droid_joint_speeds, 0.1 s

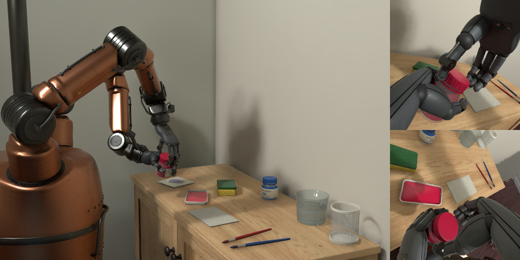R joints -33 63 20 90 122 -63 -44, 394 177 153, -19 28 -94, 62 -71 -34, 62, tips 14 1 104, 14 76 105, 3 75 105, -10 68 103. L joints 54 53 13 136 -61 -57 43, 395 165 114, 32 -87 -38, -94 -35 0, 20, tips 13 -26 102, 18 -64 104, 4 -55 101, -11 -62 101. Torso joints 145. Camera 352 -1654 618, 7 98 -20, 100 -7 0

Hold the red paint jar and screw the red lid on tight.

[0.00, 0.04, 0.01, -0.09, 0.01, -0.04, -0.05, 0.29, 0.000, 0.000, 0.000, 0.017, -0.008, 0.006, -0.003, -0.012, 0.001, 0.000, 0.000, 0.000, 0.00, 0.00, 0.00, 0.00, 0.00, 0.00, 0.00, 0.94, 0.000, 0.000, 0.000, 0.000, 0.000, 0.000, 0.000, 0.000, 0.000, 0.000, -0.012, 0.003, 0.000]
